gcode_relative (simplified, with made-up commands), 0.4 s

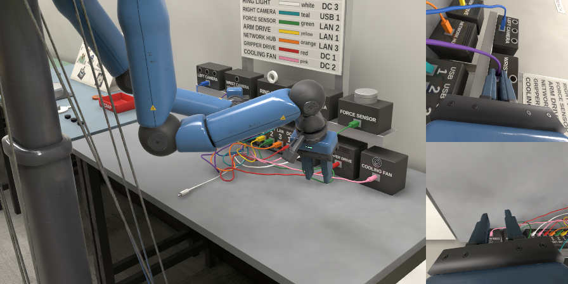R 379 -405 137, 33 10 -94, -29 96 0, 34. L 605 134 180, 66 75 0, 0 -1 100, 11. Base. Camera -463 -1058 654, 58 72 -38, 76 -64 -5

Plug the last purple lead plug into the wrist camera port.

T2 G91 G1 X-12.2 Y1.0 Z-0.1 A0.0 B0.0 C0.0 S0.0
M100 (base) 1.4 0.1 0.0
